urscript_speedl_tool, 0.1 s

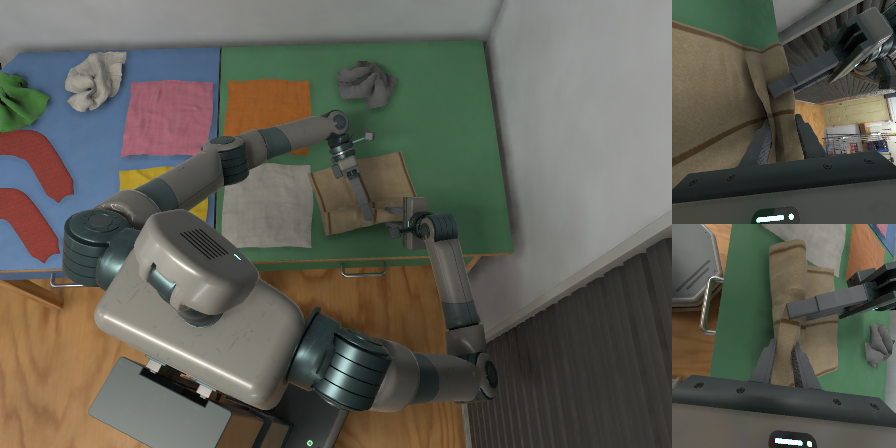R 159 1501 563, -35 83 44, -1 -47 88, 27. L 98 1495 567, 38 44 -81, 0 -88 -47, 41. Base. Camera 2357, 1 94 34, 100 -1 0

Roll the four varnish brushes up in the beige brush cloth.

speedl(in_tool([0.000, -0.003, 0.004, 0.00, -0.01, 0.02]), a=5) # right
rq_move(208) # right
speedl(in_tool([0.000, 0.000, 0.000, 0.00, 0.00, 0.00]), a=5) # left
rq_move(181) # left
set_base([0.000, 0.000, 0.00])
